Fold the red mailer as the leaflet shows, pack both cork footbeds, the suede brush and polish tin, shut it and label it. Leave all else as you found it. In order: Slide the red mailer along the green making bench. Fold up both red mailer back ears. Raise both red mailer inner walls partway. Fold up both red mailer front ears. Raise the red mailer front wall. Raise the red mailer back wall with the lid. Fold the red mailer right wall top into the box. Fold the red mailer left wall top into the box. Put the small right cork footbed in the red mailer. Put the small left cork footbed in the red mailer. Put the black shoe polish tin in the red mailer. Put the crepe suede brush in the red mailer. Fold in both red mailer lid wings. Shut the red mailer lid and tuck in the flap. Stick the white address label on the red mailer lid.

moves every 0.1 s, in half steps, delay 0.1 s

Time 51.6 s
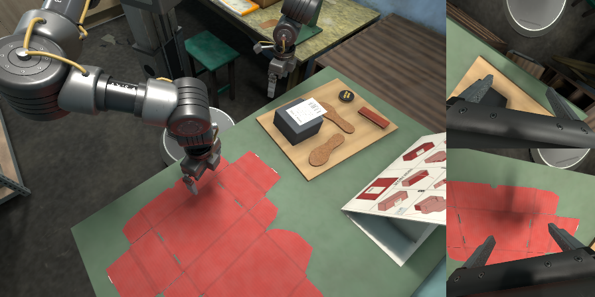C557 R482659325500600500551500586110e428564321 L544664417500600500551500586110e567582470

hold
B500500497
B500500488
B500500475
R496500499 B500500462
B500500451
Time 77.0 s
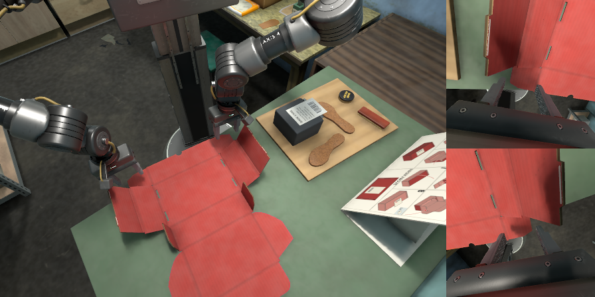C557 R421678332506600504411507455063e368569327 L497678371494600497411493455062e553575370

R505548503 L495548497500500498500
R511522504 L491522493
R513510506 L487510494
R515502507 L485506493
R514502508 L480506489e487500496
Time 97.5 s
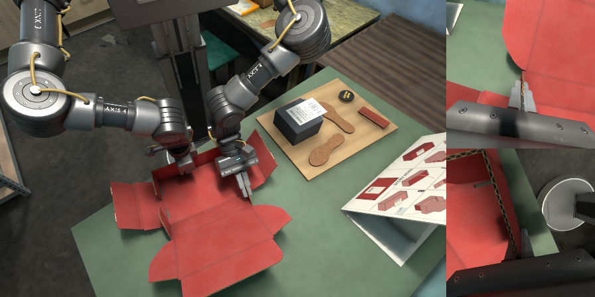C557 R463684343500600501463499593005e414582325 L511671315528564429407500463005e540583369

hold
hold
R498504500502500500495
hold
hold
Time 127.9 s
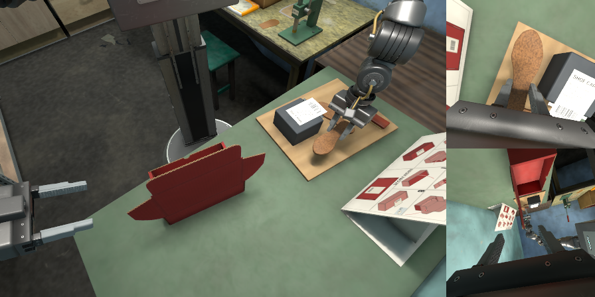C557 R434609288582542538458501591071e368557326 L579657360487598488437501577034e609555415

L384468508502510500500
L366496509502512502500e467500439
L364504509500510502500e457506428
R500500500 L363506507500510502500
L364504501500512500500
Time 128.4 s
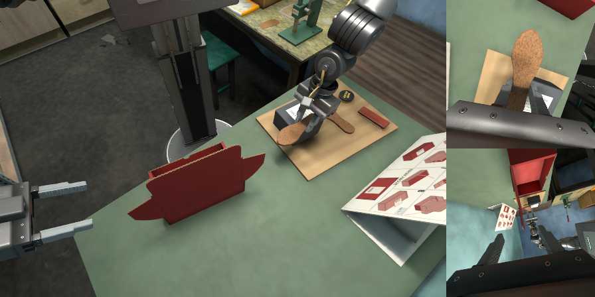C557 R434609288583542538458501591071e368557326 L549654363486599491443500582034e600554401

L366502487500512500500
L369500468500512500500
L372500453500512502500e399508410
L377498444500512502500e390502415
L376498440498512500500
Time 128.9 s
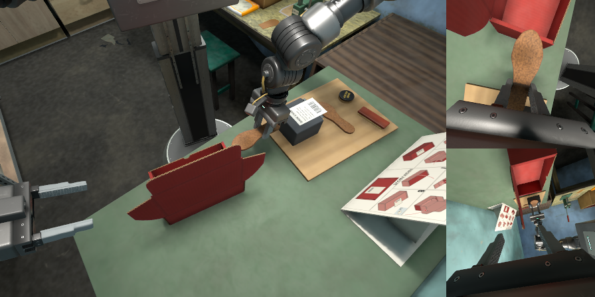C557 R434609288583542538458501591071e368557326 L517654355485599493452499588034e578556380

L378496438498510500500
L378498440498510500500
L380496438500508500500
L380502440
L384514441
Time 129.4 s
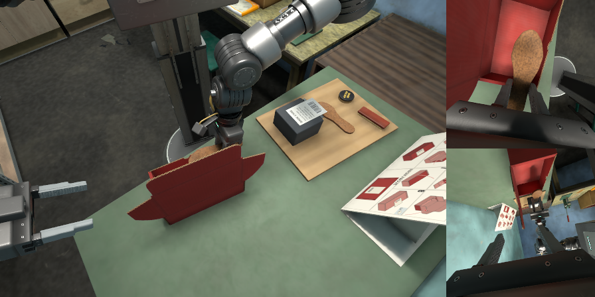C557 R434609288583542538458501591071e368557326 L487654341485599494459499591034e548558366

L407552453
L440590470
L473622484
L495626495
L504592501
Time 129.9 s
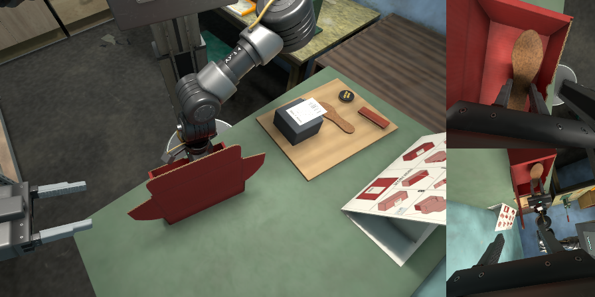C557 R434609288583542538458501591071e368557326 L472675334484599494459499591034e528574366

L505550503
L504522499
L502518502500500500512
hold
hold
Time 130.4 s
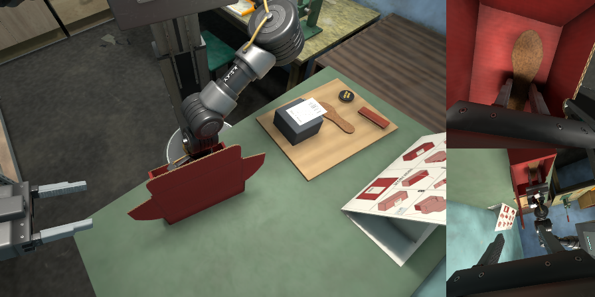C557 R434609288583542538458501591071e368557326 L472683334484599493459499591037e526580367

hold
L502500500
hold
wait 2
L509450505
L518402509
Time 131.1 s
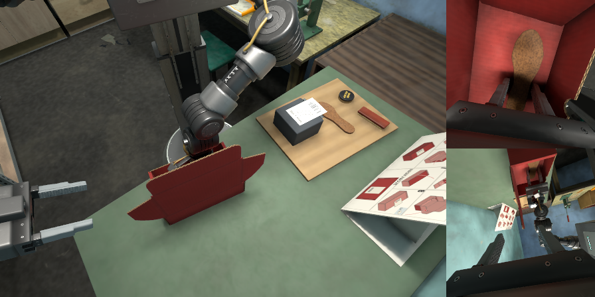C557 R434609288583542538458501591071e368557326 L473681334484599494459499591046e528579367

L531370513
L545382523500496500500
L573410536504480499500
L598444552510462498514
L614476562514450498500
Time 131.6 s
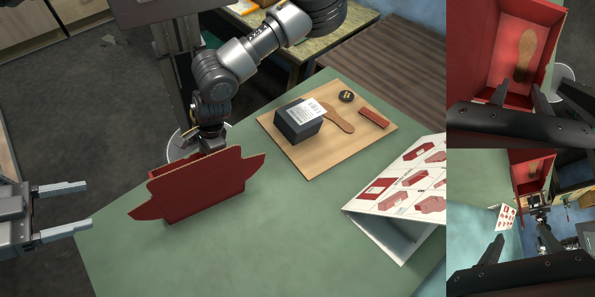C557 R434609288583542538458501591071e368557326 L487656341486599493448498586046e548562366

L623486564515446495500
L621492564515446495500
L621494564515446495500
L623496564514446498500
L624498560514446498500
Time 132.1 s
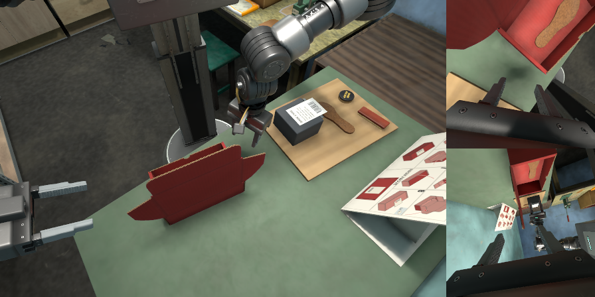C557 R434609288583542538458501591071e368557326 L516654356490600499416492553060e574561378

L627500553513446496500
L627502545515446495500
L629504541515446495500e578492574
L628506537513448496500e569490573
L628506535513448496500e564488578
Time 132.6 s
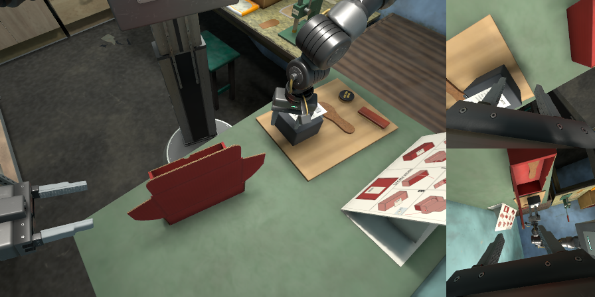C557 R434609288583542538458501591071e368557326 L547655366492599507401491510060e596560396

L630504534513446496500
L628504537513446496500
L628508539513446496500
L628506537513446496500
L628506535513448496500
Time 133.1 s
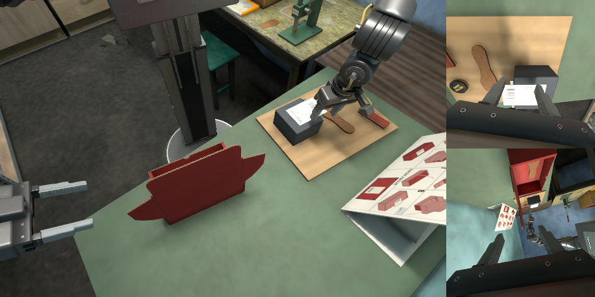C557 R434609288583542538458501591071e368557326 L576656374490599513405495468060e606559410

L621504532510460496500
L611504530506474497500
L577502521504486499500
L539502512
L513500504
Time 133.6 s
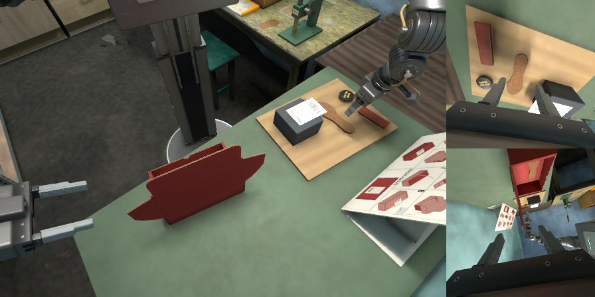C557 R434609288582542538458501591071e368557326 L601657380487598517417499445060e611559421

L502500500500500498500
hold
hold
hold
L487536518500502500500e501510504
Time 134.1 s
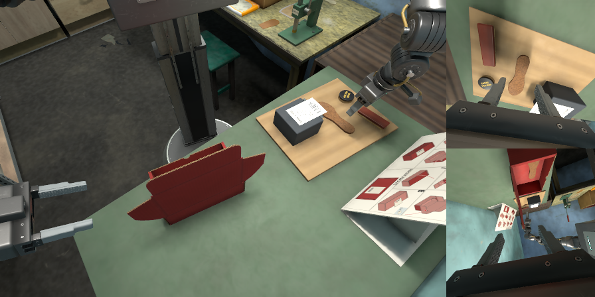C557 R434609288583542538458501591071e368557326 L602657380488598517417499444060e612559421

L476574535502504500500e499534504
L474602539502504500500e495552505
L482602525
L492582514
L497554505500502498500
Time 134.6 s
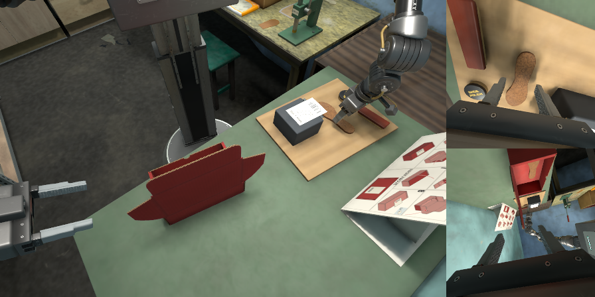C557 R434609288583542538458501591071e368557326 L597678387489598518416500446060e610570420

L500524500
hold
L500502500498500500460
L500502500500500500460
L500502500500500500460
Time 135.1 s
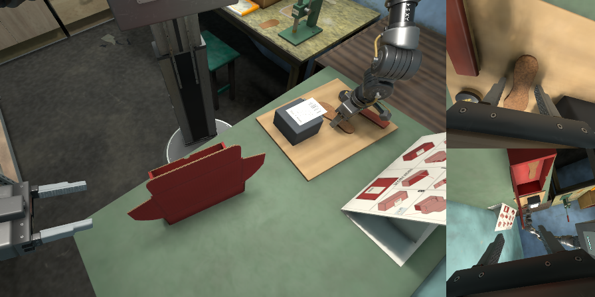C557 R434609288583542538458501591071e368557326 L597681386489598517415500447053e609572420

L502500502500500500460
L503500504500500500462
hold
hold
hold
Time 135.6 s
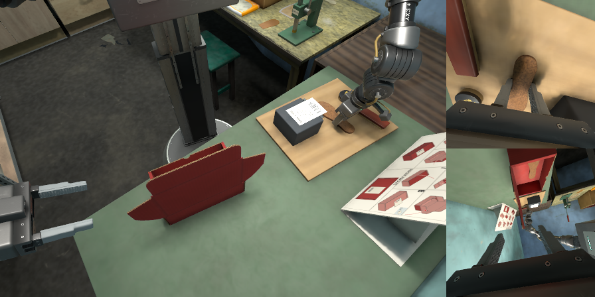C557 R434609288583542538458501591071e368557326 L597681387489598517415500447034e609572420

hold
L500490500
L500472500
L500428498
L496390499500498500500
L476374492500496500500
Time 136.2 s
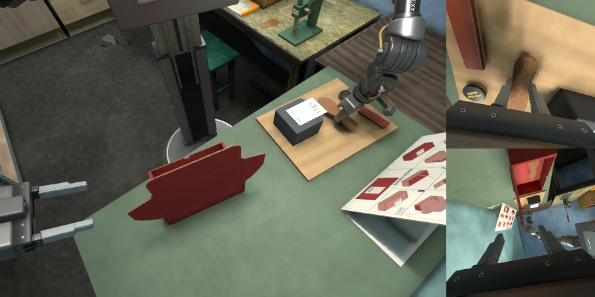C557 R434609288582542538458501591071e368557326 L597669386489598517415500447034e612565423

L451388486502490500500
L414426472502474502500e495466481
L384468461502456502500e485494458
L367496456502446502500e477512447
L364504454500444500500
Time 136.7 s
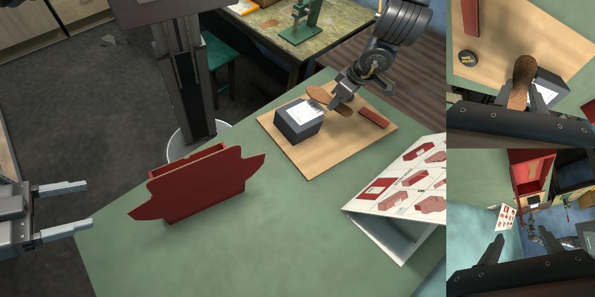C557 R434609288583542538458501591071e368557326 L576653380486598515432501427034e610559418

L367504456498444500500
L369506458498444502500
L368504452500442502500
L371502445500442502500e446524422
L372500441500444500500e437520417
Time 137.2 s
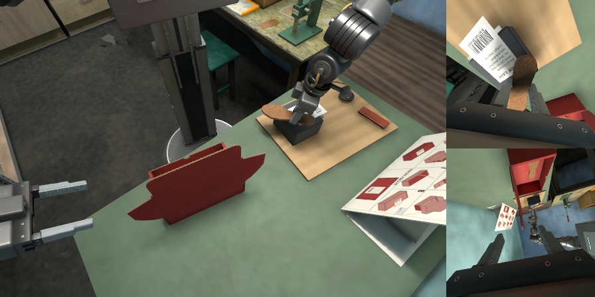C557 R434609288582542538458501591071e368557326 L544654369480598506473501404034e600566402

L374498439500444500500e429518417
L375496436500442500500
L379498436500442500500
L379498436498444500500
L377498436498446500500
